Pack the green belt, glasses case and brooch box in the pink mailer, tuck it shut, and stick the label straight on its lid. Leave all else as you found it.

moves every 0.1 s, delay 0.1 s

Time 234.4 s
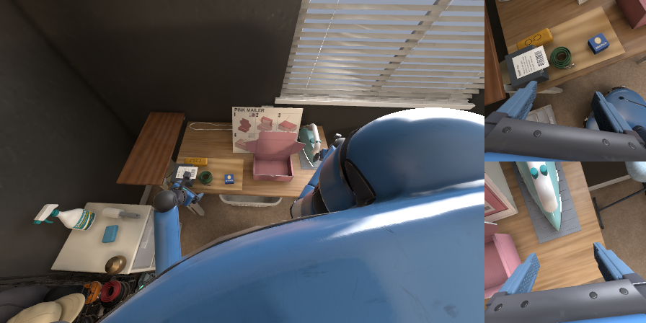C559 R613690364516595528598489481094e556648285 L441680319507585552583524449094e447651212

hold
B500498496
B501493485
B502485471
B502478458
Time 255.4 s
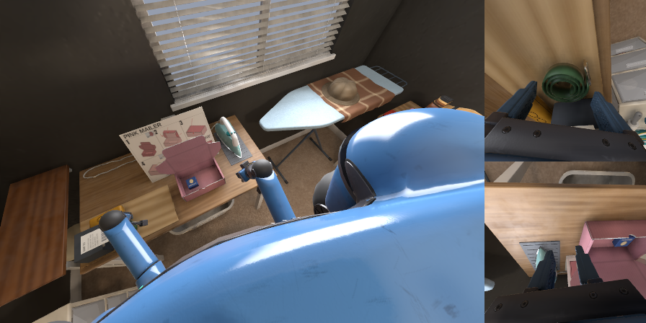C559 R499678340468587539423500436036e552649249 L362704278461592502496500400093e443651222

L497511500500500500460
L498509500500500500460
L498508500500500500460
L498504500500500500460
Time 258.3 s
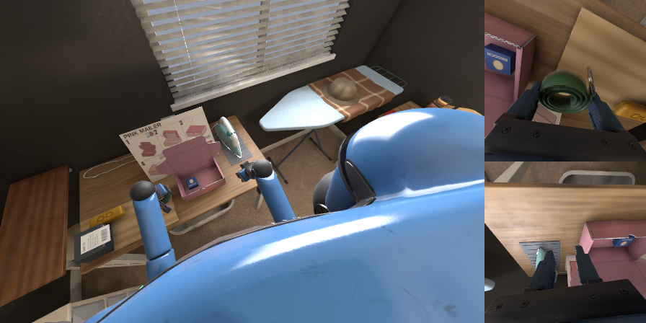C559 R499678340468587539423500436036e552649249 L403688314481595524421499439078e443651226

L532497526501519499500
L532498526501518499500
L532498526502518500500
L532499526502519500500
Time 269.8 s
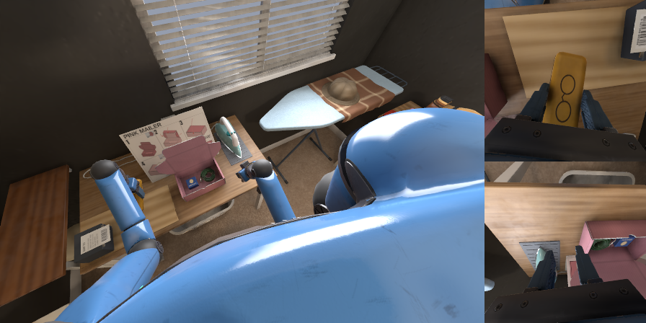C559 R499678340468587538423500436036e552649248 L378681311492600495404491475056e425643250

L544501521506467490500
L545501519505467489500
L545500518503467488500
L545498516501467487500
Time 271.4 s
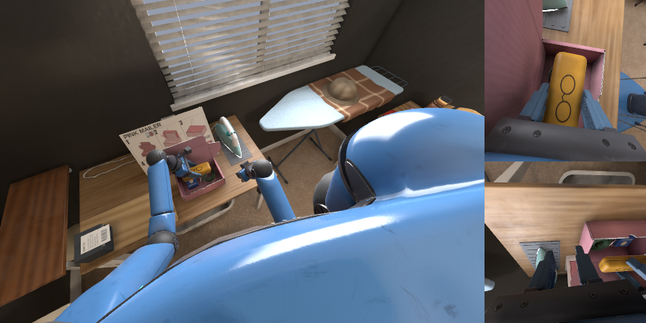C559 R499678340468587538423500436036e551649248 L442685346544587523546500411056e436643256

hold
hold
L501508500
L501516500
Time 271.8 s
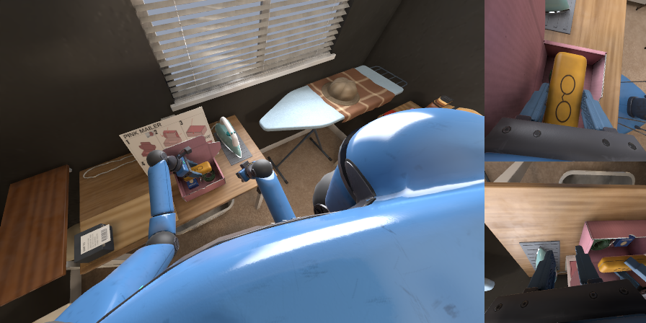C559 R499678340468587539423500436036e552649249 L442685347544586524547501412056e436643256

L500523500
L499526500
L499521499
L500514499
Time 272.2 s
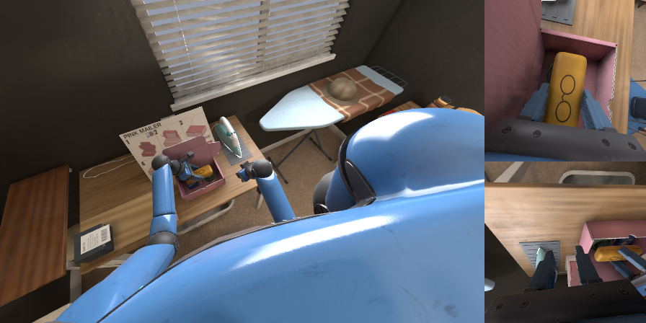C559 R499678340468587538423500436036e552649249 L442696347544586524546500411056e436643255

L500510500
L500508500500500500518
L500505500
L500503500
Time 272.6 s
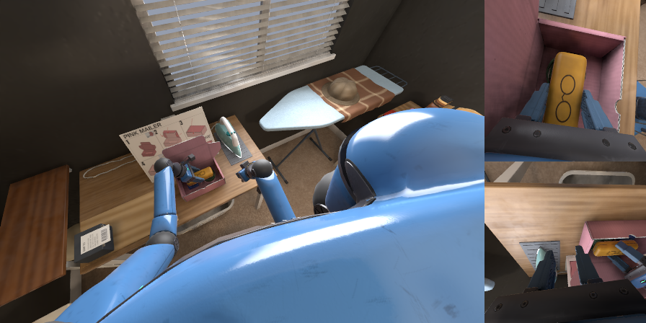C559 R499678340468587539423500436036e551649249 L442701347544586524547500411056e436643256

hold
hold
hold
hold
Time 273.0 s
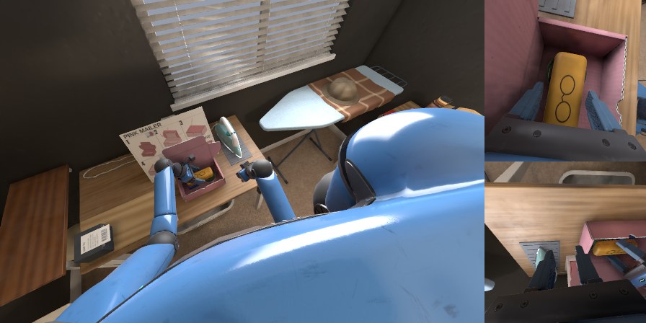C559 R499678340468587538423500436036e551649249 L442701347544586524547500412074e436643256

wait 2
R492503502500502499500 L498491498
R482508504500504499500 L495481497
R471513507499507500500 L493471496
R462517509498509500500 L493462495
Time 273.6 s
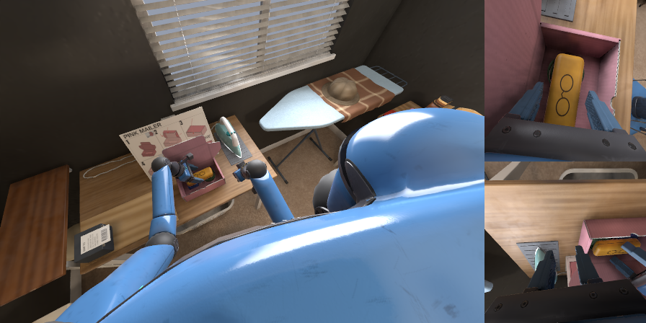C559 R493680341470587540420500440036e551650251 L440695346544586524547501412074e436643255

R458518509498509499500 L500455495500500498500
R460517509499509499500 L509452495501500496466
R470513507499507499500 L514451496502501496500
R481508504499504500500 L516450497503501495500
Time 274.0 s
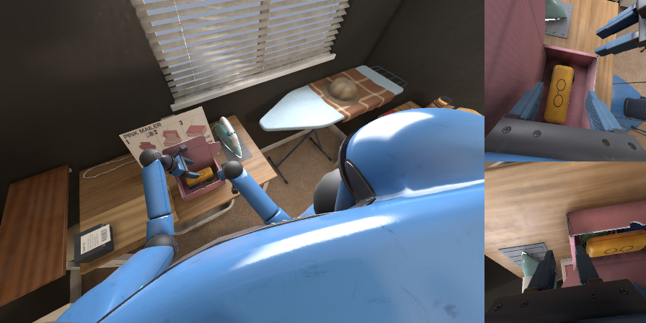C559 R475689346478588541412501452036e543651266 L442673344547584526547501412072e436644254

R491503501 L511448498504500493500
L503447498504500491500
R500500500500500500500 L492448498505501488500
L482451500506501487500
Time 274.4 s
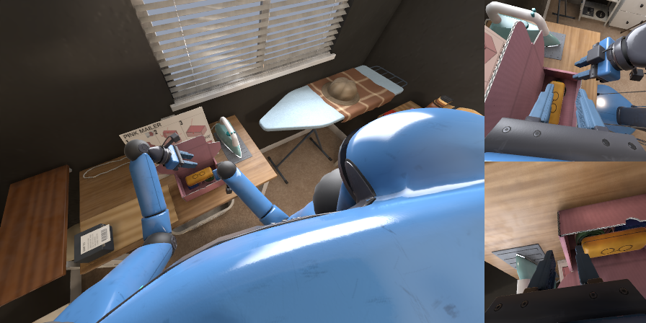C559 R472690346478588541411500454036e541651268 L444652343556577531547501412040e434643256

L473456501507500486500
L466461501507500485500
L460472501507501486500
L455485502507501488500
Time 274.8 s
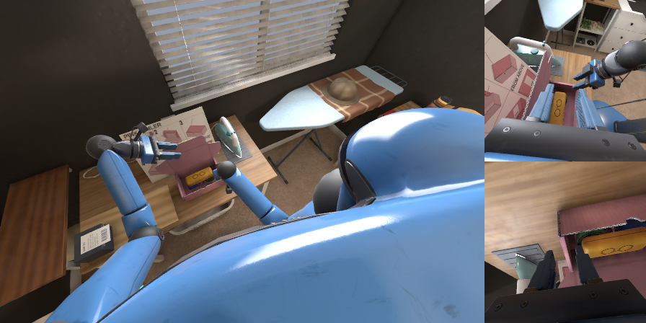C559 R472690346478588541411500454036e542651268 L429633343572558538546500411040e422638260

L453502503505500490500
L456515504504500493500
L465522506503500495500
L477524508502499496500
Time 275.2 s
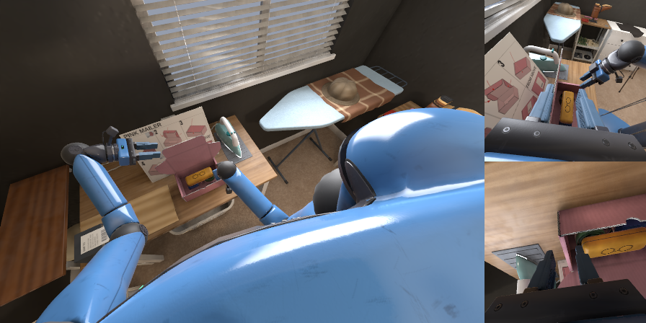C559 R472690346478588541411500454036e542651268 L412636345578547541546501411040e414634261

L498522512501499498500
L518518514
L527516514
L527514514
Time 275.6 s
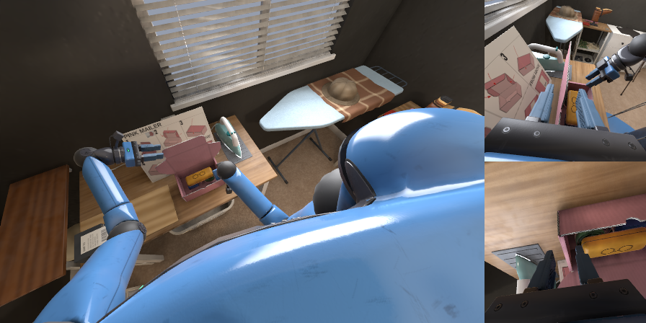C559 R472690346479588541411500454036e542651268 L413645350580544542546500411040e413633262

L522511511
L515508508
L508505504
hold
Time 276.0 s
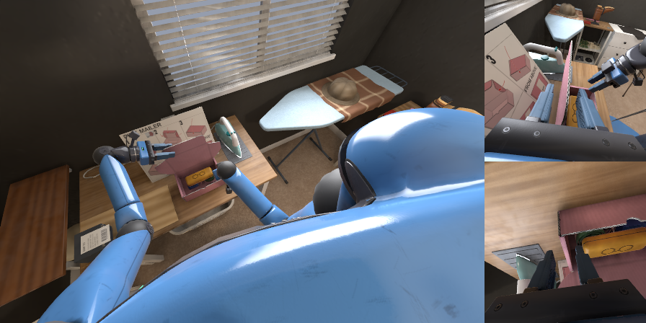C559 R472690346479588541411500454036e542651268 L422650354579544542547500411040e417635263

hold
hold
R499506502 L500500500500500500468
R497512505
R496515508 L500499500
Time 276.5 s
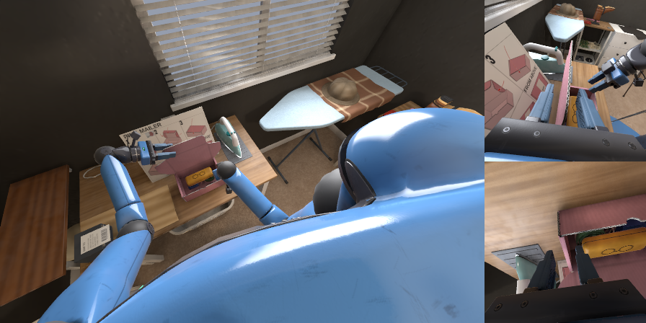C559 R472691347479588541411500454036e541651268 L422650355579544542547501412040e418635263

R496516508
R496515507
R497512506
R499507503
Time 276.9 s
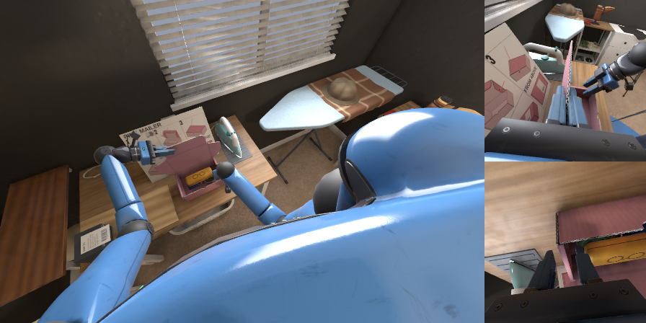C559 R470698350479589541411500454036e540651270 L422650354579544542547500412007e418635263

hold
hold
R500499500500500500464
hold
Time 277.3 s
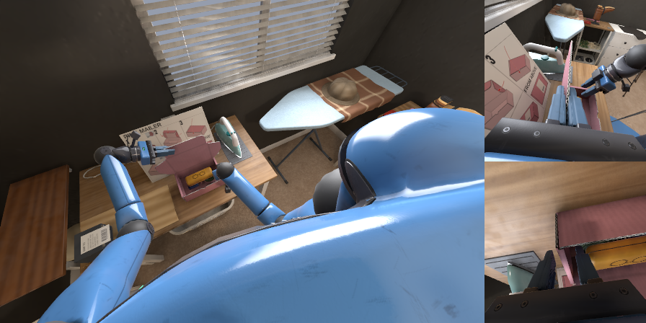C559 R470700351479588541411500454036e539651270 L422650354579544542547500412007e418635263

hold
hold
hold
hold
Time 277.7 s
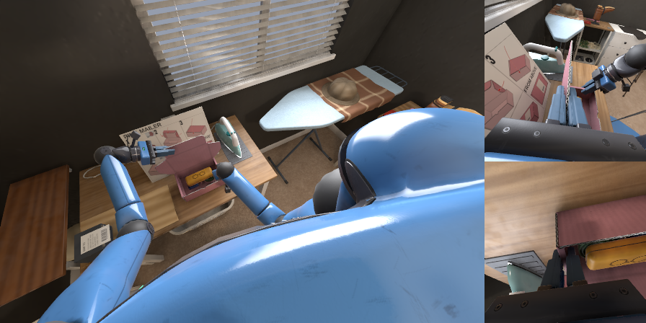C559 R470699351478588541411500454010e539651270 L422650355579544542547500412007e418635263

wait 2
L500500500501500500500
L501500499505500502500
L501501498509500505500
L502501497513500507500
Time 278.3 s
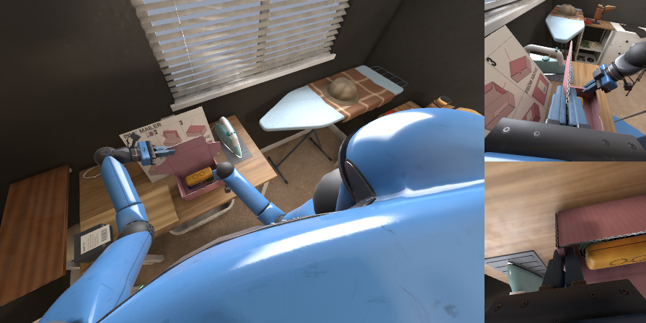C559 R470699351479588541411500454009e539651270 L422650354578544544546506412007e418636262

L502502496516500508500
L502502496517500509500
L502503497517500509500
L502504497517500509500
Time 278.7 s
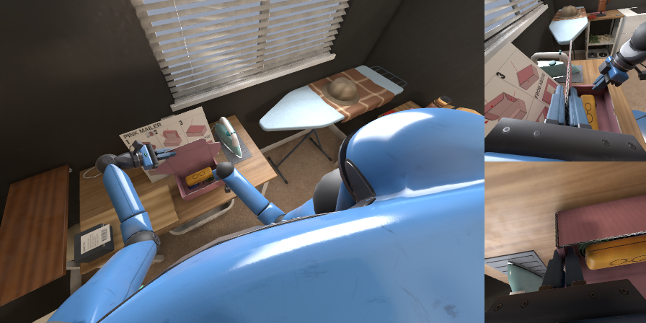C559 R470699351479588541411500454009e539651271 L423650353573542554544532416009e422640256

L501504498517500509500
L501505498516500508500
L501506498517500508500
L501507498517500509500
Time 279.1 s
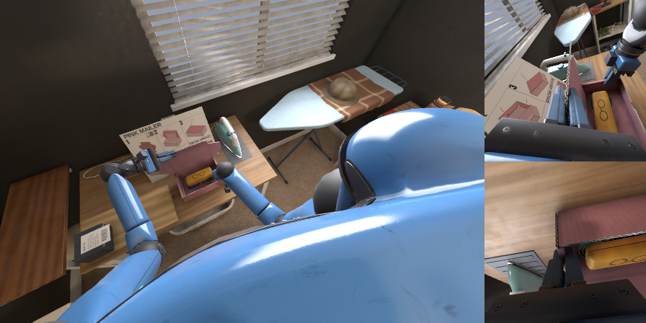C559 R470699351479588541411500454009e539651271 L423651351568536563538556427009e426644249

L501507498517500509500
L501507499517500509500
L501506499517499508500
L501507499517499508500
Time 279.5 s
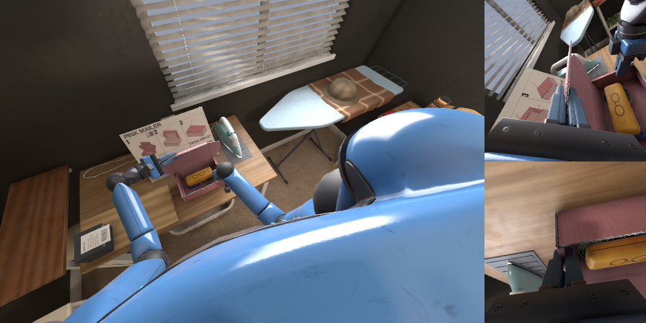C559 R470699351479588541411500454009e539651271 L424653350564528572529578444008e430647243

L501507499517500509500
L501507499516500509500
L500507500516500509500
L500507500517500509500
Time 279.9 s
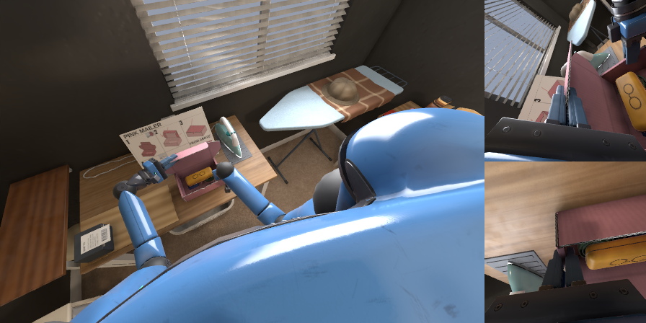C559 R470699351479588541411500454009e539651271 L425655349561517577518592465007e433648238

L500507501517500509500
L500507501516500509500
L500507501516500509500
L500507501517500509500
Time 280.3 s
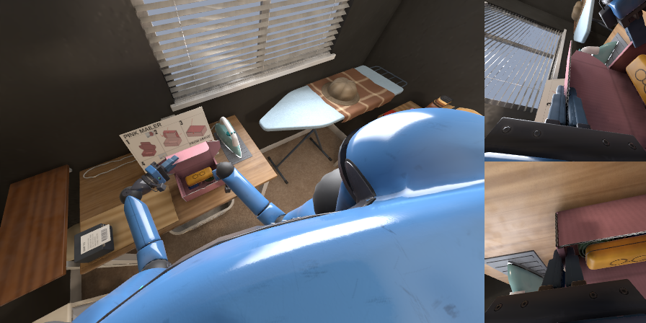C559 R470699351479588541411500454009e539651271 L425658349560505580505599489007e434649236

L499507502517500509500
L499507503516500508500
L499507502516500508500
L499507503516500509500
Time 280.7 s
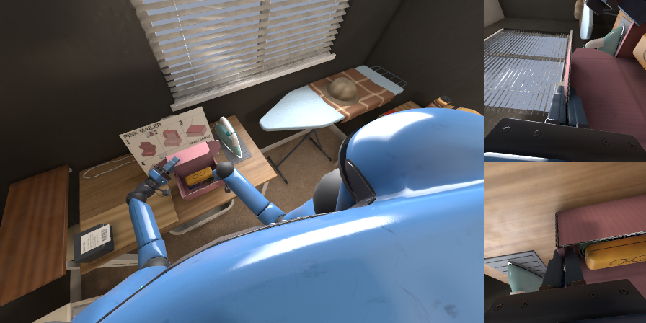C559 R470699351479588541411500454009e539651271 L424660350560493580493599514007e433649237

L499506503517500509500
L499506503516500509500
L498506504516500508500
L498505504514500507500
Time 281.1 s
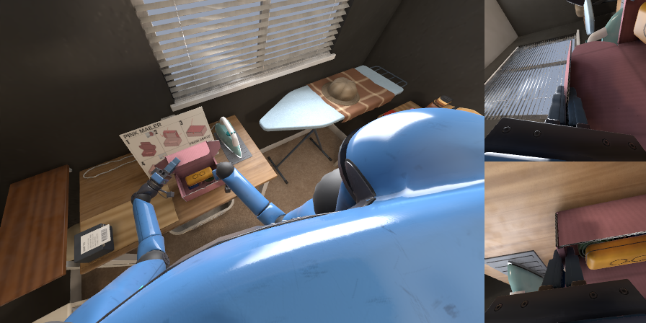C559 R470699351479588541411500454009e539651271 L424663351561481577480590538007e430647242

L499504503510500505500
L500501501501500501500
L501498499492500497500
L502496498487500493500
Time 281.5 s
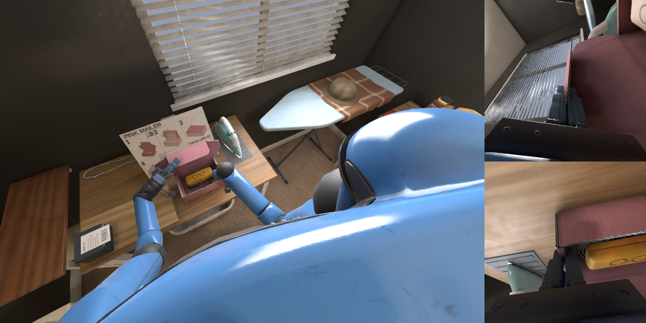C559 R470699351479588541411500454009e539651270 L424664351562477575476586546007e427645247

L502495497485500492533
L502495497484500492500
L502495497484500491500
L502495497484500491500
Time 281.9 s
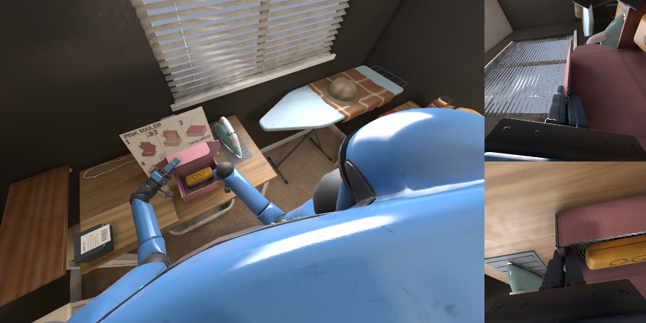C559 R470699351479588541411500454009e539651271 L424661350560488579487596524007e432648240

R500501500500500500527 L502495497484500491500
L502494496484500492500
L503494495484500492500
L502495496487500492500
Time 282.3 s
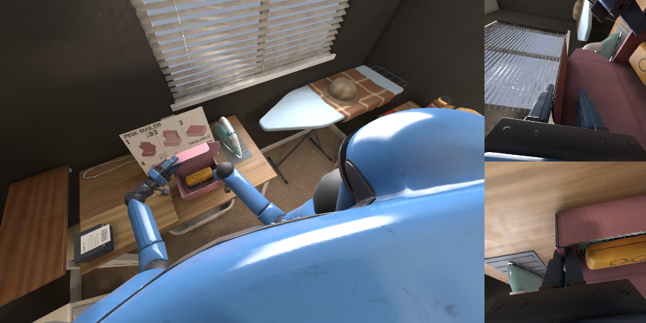C559 R470699351479589541411500454016e539651270 L425659348559501581500600499040e435649235

L502495497490500494500
L501497498494500497500
hold
hold
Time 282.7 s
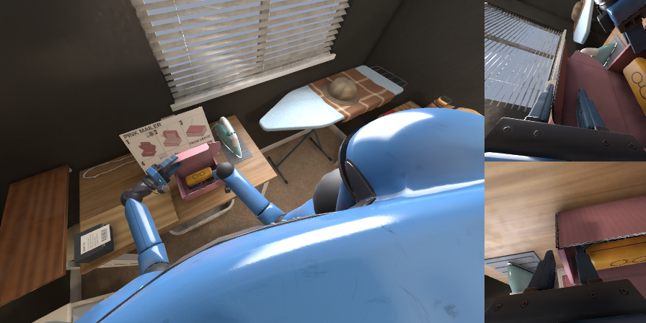C559 R470700351479589541411500454036e539651270 L426658347559507580507599486040e436650234

R502491496 L495499492
R504482493500499500500 L488499483
R505473494501495501500 L479497474501501502500
R506469498501490502500 L475496469502502505500
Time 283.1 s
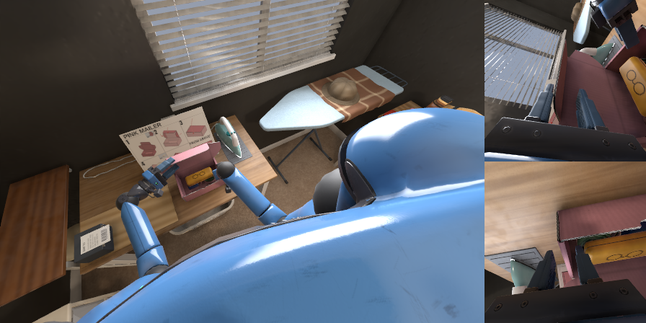C559 R471694349478588541412500452036e540651269 L422657341560507580507599487040e436650232

R504472507501486503500 L479496476503504510500
R502479514501483503504 L485497488504506515500
R501482517502482503500 L489497497505507517500
R501483518502482503500 L492498501505507517500
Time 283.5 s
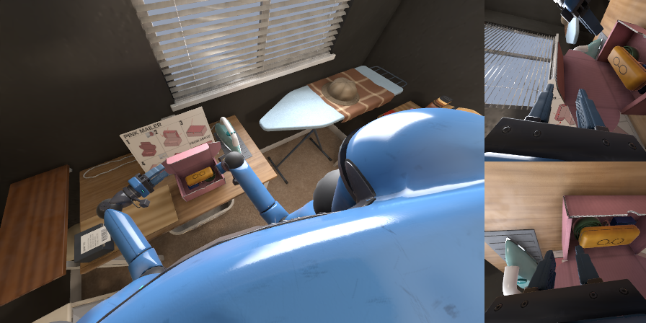C559 R472683353465586536425498434037e541651270 L414656333563513577489599492040e434650231

R502483517501482503500 L493498501505507517500
R502482516501482503500 L493497501505506517500
R501482515502482503500 L493497501506506517500
R501483515502482503500 L493498501506507517500
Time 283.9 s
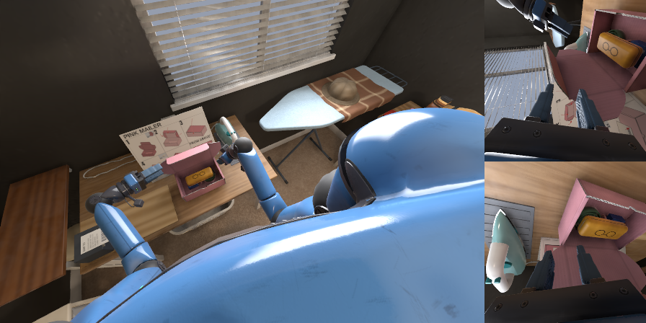C559 R473675360452584527447496416040e537651276 L410655333565524572463593502040e429648235

R502483516501482504500 L493499501505508517500
R502483516501482504500 L493500501505508517500
R502483516502482503500 L492500501505508517500
R503484515502482503500 L492500501505508516500
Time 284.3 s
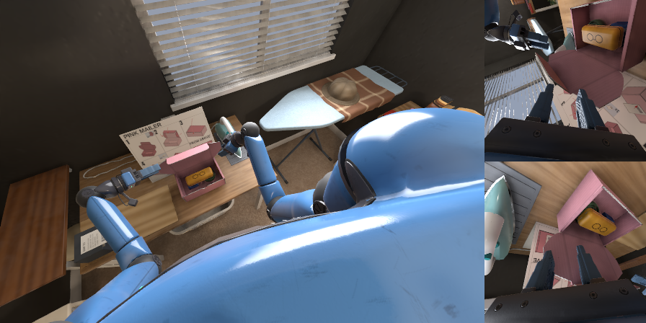C559 R474668367442580513472496404040e535649287 L407655334566536566441579516040e425647239

R503487515501482503500 L493501500505508516500
R503491515501482503500 L493502500505509516500
R503495515502482503500 L492502501505510516500
R502499514502483503500 L492503502505510516500
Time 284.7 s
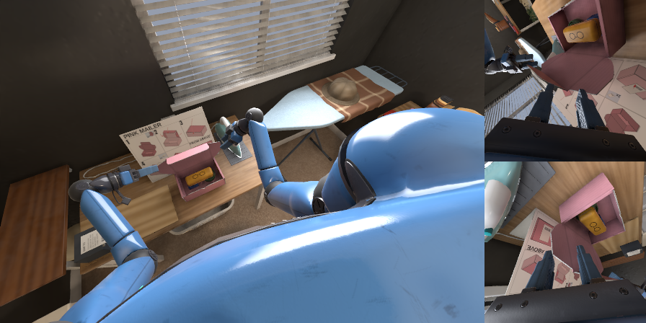C559 R475663374436577498500498400040e533644301 L404655334564547561427561530040e422645243

R496505511501485503500 L493504501505510515500
R491512507501488502500 L492504500505510515500
R485518502501493501500 L492505500505510515500
R481521497 L492505501505511515500
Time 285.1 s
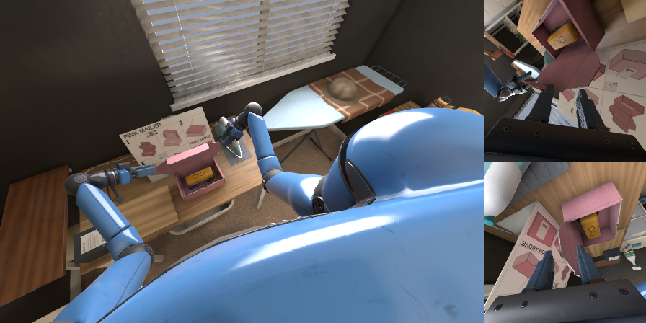C559 R473666378435575486521500402040e531639310 L400657334561557555421540546040e419643246

R483519496 L492506500504511515500
R487515497 L492506500504511515500
R493508498 L492506501504511515500
L493508502504511514500
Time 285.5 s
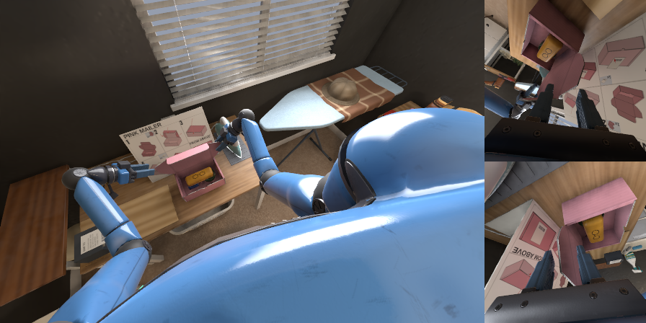C559 R466674377435574485522500402040e529639310 L397660335556567549424518562040e417641249

L497512505504510513500
L501515508504509512500
L507519511502505507500
L513522514501501503500
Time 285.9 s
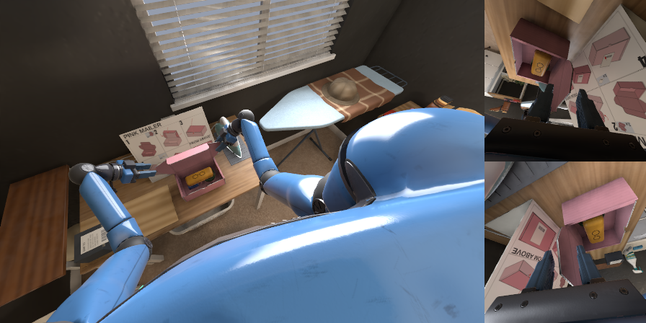C559 R466674377435575486522500402040e529639310 L396666338550574546432501573040e417640252

L514521513
L511516509500500500500
L505508504
hold
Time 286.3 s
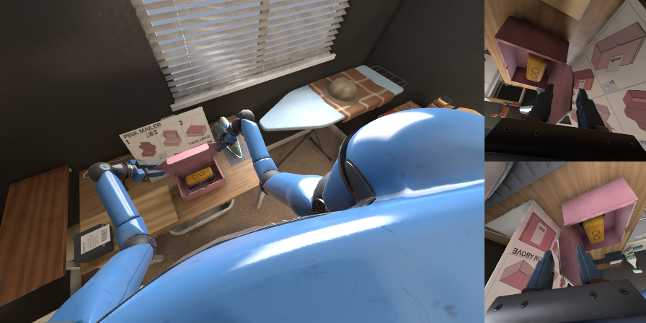C559 R466674377435575486522500402040e528639309 L401674342549574545432500574040e420641253

hold
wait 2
R500500499500503500473 L501500500500497500473
R500500499500507501500 L501500500501494499500
R501500498499511502500 L501500498502490499500
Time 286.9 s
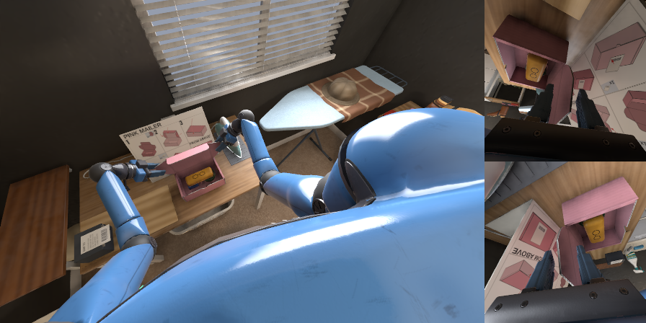C559 R466674376435575487520500402040e529640309 L401674343548574546431500572040e421641252

R501499497500514502500 L500499497502486499500
R501500496500516502500 L502499497502484498500
R501500495500517503500 L503499497502483498500
R501500494500517503500 L504500497503482499500
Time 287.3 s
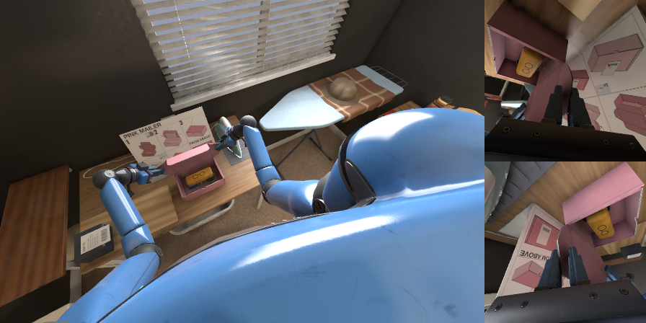C559 R466674376431573500500500400015e531644301 L401674342540572557418500558014e426645246

R500500494501517503500 L505500496503482499500
R500500494501517503500 L505499496503483499500
R499500493501518503500 L506499497503483499500
R499500493501518503500 L506500497503482499500
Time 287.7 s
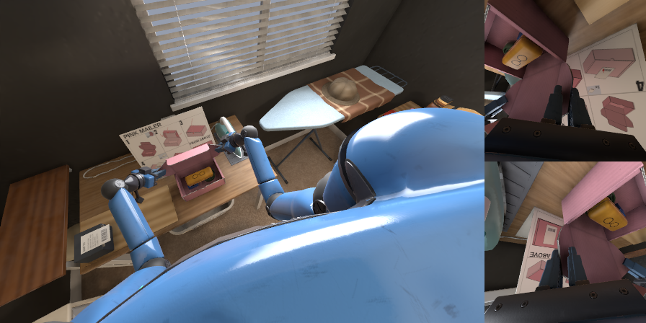C559 R467674373431570519474501403015e534648288 L403674340524569568406499534015e434649236

R499499493501517503500 L506500497503483499500
R498500494501517503500 L506499498503483499500
R498500494502518503500 L507500498503482500500
R497500493502518503500 L507500498503482500500
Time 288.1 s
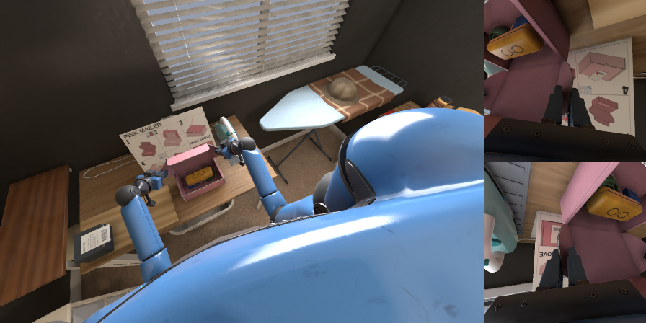C559 R466674371436567538449500414015e538651277 L405674339505566575400500507015e441651227

R497500493502517502500 L507499498503483500500
R497500494502517502500 L507499499503483500500
R497500494502517502500 L507500500503483501500
R496500494502517502500 L507500500503483501500
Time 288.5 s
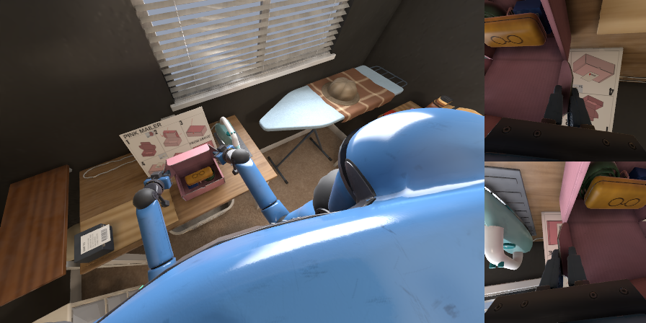C559 R465674368447563556428501431014e541651270 L408674338485563576402500480014e446651220

R495500494502517502500 L507500500503483501500
R494500495502516501500 L508500502502484501497
R493500495502515501500 L509500503502486500500
R490500494501511501500 L510500505501490500500
